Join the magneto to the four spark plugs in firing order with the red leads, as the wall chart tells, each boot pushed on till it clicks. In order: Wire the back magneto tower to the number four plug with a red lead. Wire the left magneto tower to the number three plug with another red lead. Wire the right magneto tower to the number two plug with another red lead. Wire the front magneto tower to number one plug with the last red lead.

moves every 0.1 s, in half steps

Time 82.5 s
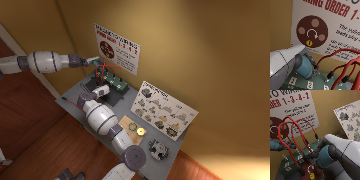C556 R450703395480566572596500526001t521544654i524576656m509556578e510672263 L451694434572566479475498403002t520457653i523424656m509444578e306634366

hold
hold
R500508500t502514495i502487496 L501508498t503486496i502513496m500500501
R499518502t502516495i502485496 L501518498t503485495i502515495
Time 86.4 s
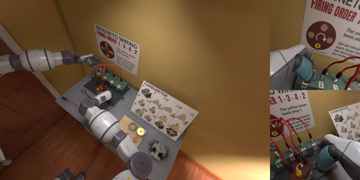C556 R455707381482572567595496530015t521533654i523583655m509555591e518670254 L436692439570569481474499403015t521467653i523417655m509446592e296632361

R500498446471486478500e523454498 L407514461511504528500
R499498448471486478500e518452503 L410518451512504532500
R501496449471486478500m499500501e515452504 L415522446513504535500
R500494446469486475500e513450506 L422520450515504537500
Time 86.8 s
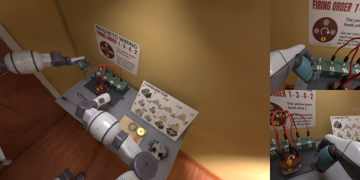C556 R456707370489585551591488540015t521533654i523582655m509555592e522661254 L416696430553584487472502404015t521467653i523417655m509446593e282630352

R499494448469486475500e510450509 L431518457515506537500
R501492451469486477500e508450510 L441516464515506537500
R502494453469486477500e506452510 L450518470514504539500
R504490455471486478500e503452511 L457516474514504539500
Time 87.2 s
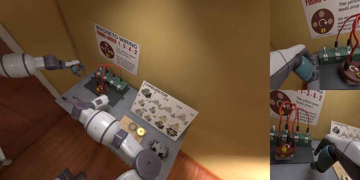C556 R457706358500595532584482552015t521533654i523582655m508555593e524651255 L402700423529596496468505405015t521467653i523417655m509446593e276629347

R503488457471486478500e501452513 L461516477514504539500
R503490457471486478500e498454514 L463516478515504537500
R500490461471486478500e493454519 L463514478515504537500
R497496464471486478500e490460520 L461518475514504539500
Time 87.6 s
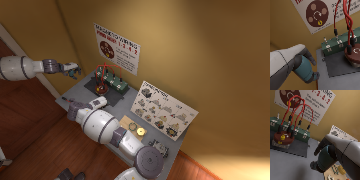C556 R458704349513598514575480563015t521533654i523582655m508555593e524642258 L392703419504600506464507407015t521467653i523417655m509446593e274629346

R496500468471488478500e485464525 L462518473514504539500
R494504469471488478500e480466528 L462518471515504537500
R491510473471486476500 L463518461515504537500
R488514476471486476500 L463518446515504537500
